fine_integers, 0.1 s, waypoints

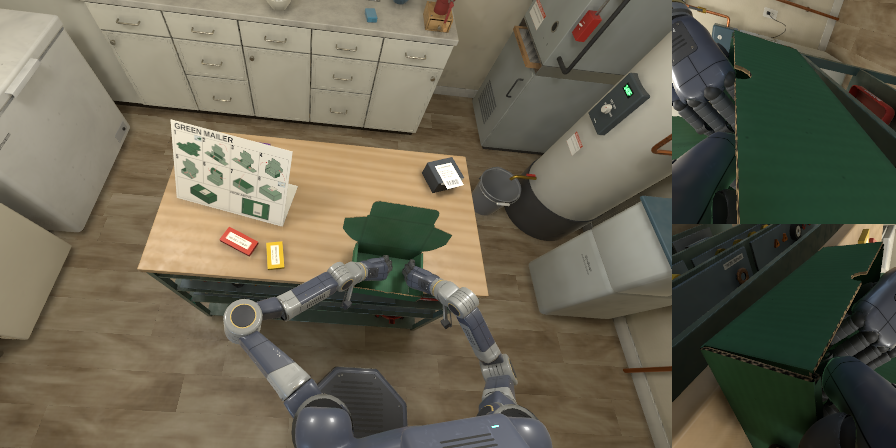R 534 -108 920, 70 -21 -68, 10 97 -20, 17, tips 12 34 123, 20 67 125, 4 64 125, -12 62 121, -28 65 110. L 550 36 898, 59 -13 -80, 9 99 -10, 34, tips 13 -22 124, 21 -71 125, 4 -71 125, -12 -72 121, -28 -73 109. Base. Camera 158 255 1972, 45 -6 -89, 5 -99 9
53437,-10846,91973,158,23428,-2853,1689,1218,3358,12294,2023,6717,12452,450,6376,12467,-1231,6245,12123,-2771,6489,10954,54956,3618,89804,711,25017,-1587,3389,1316,-2235,12416,2091,-7112,12547,430,-7136,12543,-1235,-7198,12135,-2774,-7343,10937,0,0,0

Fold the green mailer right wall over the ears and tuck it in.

53562,-10631,91551,175,23502,-2829,77,1125,6533,10787,2031,5083,11887,485,5610,12094,-1233,6231,12125,-2760,6474,10952,54764,3665,88470,671,25279,-1685,3334,3140,-2218,12416,2112,-6986,12545,432,-7141,12539,-1229,-7113,12123,-2786,-7350,10936,10,11,3
